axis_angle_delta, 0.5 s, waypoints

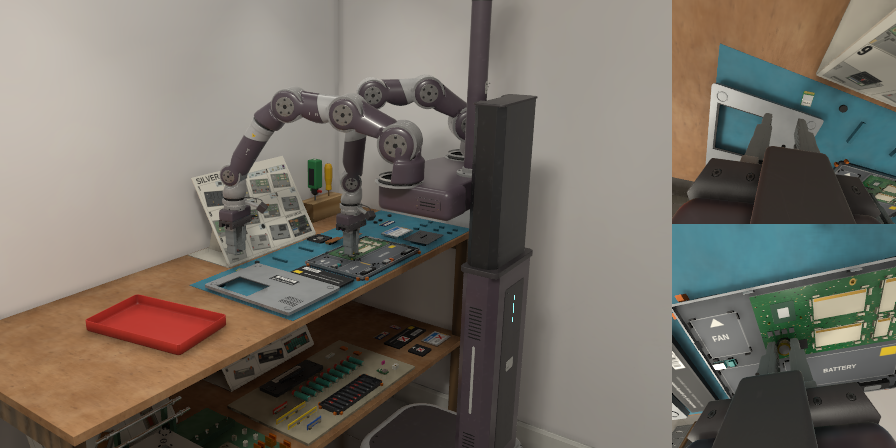R 334 32 34, -1 -1 -100, -1 -100 1, 19. L 521 353 91, 1 0 -100, 15 -99 0, 34. Base. Camera -928 1764 785, 58 -76 -30, -80 -61 0

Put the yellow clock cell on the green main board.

right position: 0.0 -0.1 -0.4; gripper: 1.7
left position: 0.0 0.0 0.0
base: 0.0 0.0 0.0
